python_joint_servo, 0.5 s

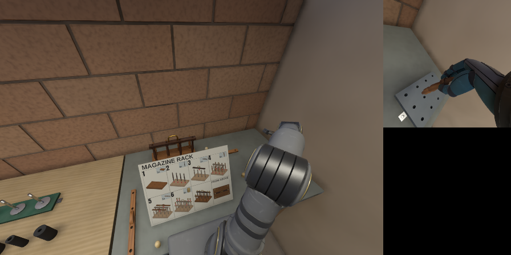R joints 34 9 -23 103 -16 31 30, 316 -415 246, 2 -5 -100, 27 -96 6, 11, tips 13 28 104, 20 52 105, 6 52 105. Torso joints 574. Base. Camera 22 134 720, 76 -22 -61, -28 -96 0
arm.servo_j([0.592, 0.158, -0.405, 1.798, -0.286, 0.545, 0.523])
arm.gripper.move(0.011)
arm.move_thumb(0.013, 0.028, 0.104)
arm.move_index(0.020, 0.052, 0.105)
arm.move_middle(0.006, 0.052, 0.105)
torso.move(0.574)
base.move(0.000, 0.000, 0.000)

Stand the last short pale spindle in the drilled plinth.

arm.servo_j([0.283, 0.002, -0.275, 1.920, -0.660, 0.783, 1.117])
arm.gripper.move(0.000)
arm.move_thumb(0.014, 0.035, 0.102)
arm.move_index(0.020, 0.048, 0.104)
arm.move_middle(0.005, 0.049, 0.104)
